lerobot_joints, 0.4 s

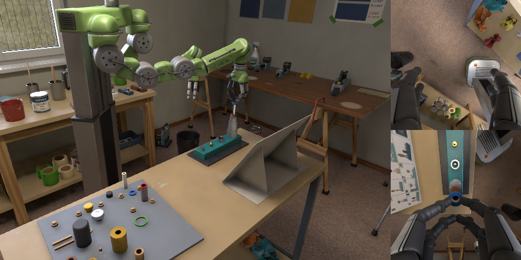R joints -30 59 25 26 124 143 10, 616 107 262, 0 0 -100, -80 60 0, 14, tips 19 -14 147, 18 16 147, -18 6 144, -18 -6 144. L joints 38 -41 94 65 105 165 157, 345 401 167, 0 0 -100, 0 -100 0, 126, tips 18 74 147, 18 -74 147, -18 -74 147, -18 74 147. Torso joints 739. Base. Camera 597 -1294 751, -12 89 -44, 99 15 2
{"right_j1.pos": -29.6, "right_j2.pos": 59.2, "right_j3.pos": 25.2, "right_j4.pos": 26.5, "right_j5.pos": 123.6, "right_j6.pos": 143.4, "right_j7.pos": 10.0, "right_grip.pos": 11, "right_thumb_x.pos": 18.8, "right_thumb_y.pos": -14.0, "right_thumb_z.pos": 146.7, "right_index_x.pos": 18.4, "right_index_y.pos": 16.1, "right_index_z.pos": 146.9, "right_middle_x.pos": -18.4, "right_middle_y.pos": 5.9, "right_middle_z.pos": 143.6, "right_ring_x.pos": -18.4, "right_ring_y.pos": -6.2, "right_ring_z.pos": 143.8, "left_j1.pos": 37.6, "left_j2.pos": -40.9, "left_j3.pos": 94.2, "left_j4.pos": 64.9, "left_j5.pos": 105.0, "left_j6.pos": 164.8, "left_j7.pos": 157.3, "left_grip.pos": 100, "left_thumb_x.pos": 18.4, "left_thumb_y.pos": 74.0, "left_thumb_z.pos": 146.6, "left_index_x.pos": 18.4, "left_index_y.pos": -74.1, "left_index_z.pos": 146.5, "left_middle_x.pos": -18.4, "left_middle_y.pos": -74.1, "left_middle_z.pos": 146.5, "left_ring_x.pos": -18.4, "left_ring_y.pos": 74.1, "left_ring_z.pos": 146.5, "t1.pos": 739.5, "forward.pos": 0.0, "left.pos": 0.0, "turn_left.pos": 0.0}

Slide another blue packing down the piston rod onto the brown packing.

{"right_j1.pos": -29.6, "right_j2.pos": 57.8, "right_j3.pos": 22.3, "right_j4.pos": 29.2, "right_j5.pos": 125.9, "right_j6.pos": 140.2, "right_j7.pos": 12.4, "right_grip.pos": 0, "right_thumb_x.pos": 18.7, "right_thumb_y.pos": -4.0, "right_thumb_z.pos": 142.7, "right_index_x.pos": 18.4, "right_index_y.pos": 0.2, "right_index_z.pos": 140.8, "right_middle_x.pos": -18.4, "right_middle_y.pos": -0.1, "right_middle_z.pos": 140.7, "right_ring_x.pos": -18.4, "right_ring_y.pos": -1.0, "right_ring_z.pos": 141.6, "left_j1.pos": 37.6, "left_j2.pos": -40.8, "left_j3.pos": 94.2, "left_j4.pos": 64.9, "left_j5.pos": 105.0, "left_j6.pos": 164.8, "left_j7.pos": 157.3, "left_grip.pos": 100, "left_thumb_x.pos": 18.4, "left_thumb_y.pos": 74.0, "left_thumb_z.pos": 146.6, "left_index_x.pos": 18.4, "left_index_y.pos": -74.1, "left_index_z.pos": 146.5, "left_middle_x.pos": -18.4, "left_middle_y.pos": -74.1, "left_middle_z.pos": 146.5, "left_ring_x.pos": -18.4, "left_ring_y.pos": 74.1, "left_ring_z.pos": 146.5, "t1.pos": 739.5, "forward.pos": -0.1, "left.pos": -0.2, "turn_left.pos": 0.0}
